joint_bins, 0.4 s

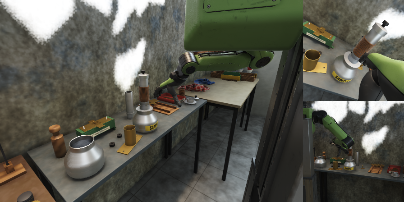R joints -40 46 140 -73 66, 291 -311 210, 0 -1 -100, 89 -46 0, 96, tips 15 -36 106, 21 130 106, 4 130 108, -13 130 105. Torso joints 909. Base. Camera 52 363 480, 40 -85 -34, -91 -42 -2

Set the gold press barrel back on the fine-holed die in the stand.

130 127 127 128 127 255 128 128 128 128 128 128 128 128 128 128 128 128 128 128 128 173
